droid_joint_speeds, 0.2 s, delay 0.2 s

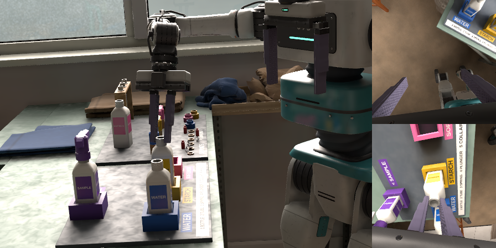R joints 88 50 -85 113 81 -75 27, 490 -155 168, 28 21 -94, -60 80 0, 25. L joints 134 46 -105 113 -55 95 -115, 361 187 333, 0 0 -100, 0 -100 0, 128. Torso joints 394. Base. Camera 1236 1092 610, -53 -80 -27, -82 57 -6

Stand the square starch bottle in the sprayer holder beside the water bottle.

[0.00, 0.00, 0.00, 0.00, 0.00, 0.00, 0.00, 0.84, 0.00, 0.00, 0.00, 0.00, 0.00, 0.00, 0.00, 0.00, 0.000, 0.000, 0.000, 0.00]
